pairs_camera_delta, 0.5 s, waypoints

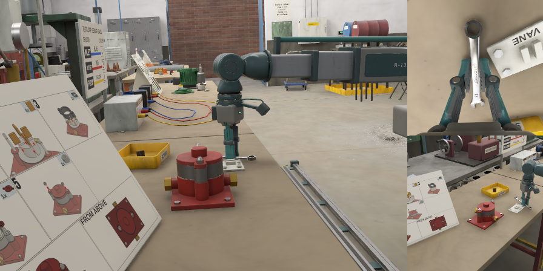R 76 47 1207, 5 98 19, -42 20 -89, 13. Base. Camera 302, -5 -98 -20

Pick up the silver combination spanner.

position x=-15 y=-37 z=-19 rotation rx=-0.5 ry=-9.4 rz=-0.5 grip=-13 | base forward=+0 left=+0 turn_left=+0.0
